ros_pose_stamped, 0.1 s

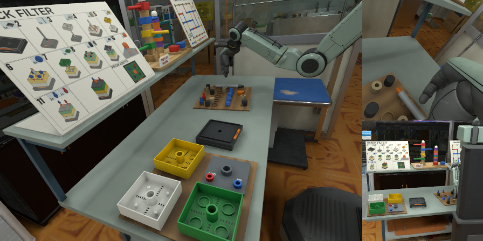R 719 -146 129, 5 4 -100, 56 -83 -1, 19, tips 20 28 148, 21 80 149, 8 52 89, -13 48 79. Base. Camera 316 914 494, 50 -70 -50, -85 -52 -12
pose: {position: {x: 0.7193, y: -0.1463, z: 0.1289}, orientation: {x: -0.956, y: -0.293, z: -0.031, w: 0.014}}
gripper: {position: 0.0192}
thumb: {thumb_x: 0.0198, thumb_y: 0.0275, thumb_z: 0.1484}
index: {index_x: 0.0206, index_y: 0.0797, index_z: 0.1492}
middle: {middle_x: 0.0079, middle_y: 0.0521, middle_z: 0.0892}
ring: {ring_x: -0.0132, ring_y: 0.0482, ring_z: 0.0794}
base: {forward: 0.0000, left: 0.0000, turn_left: 0.000}

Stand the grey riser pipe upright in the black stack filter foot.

pose: {position: {x: 0.7391, y: -0.1623, z: 0.1097}, orientation: {x: -0.974, y: -0.221, z: -0.038, w: 0.009}}
gripper: {position: 0.0217}
thumb: {thumb_x: 0.0193, thumb_y: 0.0285, thumb_z: 0.1485}
index: {index_x: 0.0199, index_y: 0.0812, index_z: 0.1496}
middle: {middle_x: 0.0078, middle_y: 0.0531, middle_z: 0.0898}
ring: {ring_x: -0.0132, ring_y: 0.0491, ring_z: 0.0799}
